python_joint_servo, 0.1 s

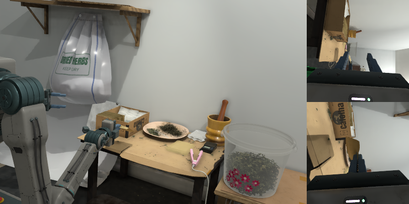R joints -3 11 123 11 -32 -88, 599 -262 125, 99 11 -4, 4 0 100, 2. L joints 20 8 102 82 -63 35, 649 113 168, 50 -86 1, 0 0 100, 50. Torso joints 291. Camera -548 -956 623, 88 40 -26, 44 -90 9
right.servo_j([-0.044, 0.192, 2.153, 0.194, -0.566, -1.543])
right.gripper.move(0.002)
left.servo_j([0.344, 0.148, 1.774, 1.423, -1.094, 0.618])
left.gripper.move(0.050)
torso.move(0.291)

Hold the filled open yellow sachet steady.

right.servo_j([0.079, 0.069, 2.118, 0.452, -0.681, -1.867])
right.gripper.move(0.000)
left.servo_j([0.379, 0.108, 1.743, 1.385, -1.106, 0.620])
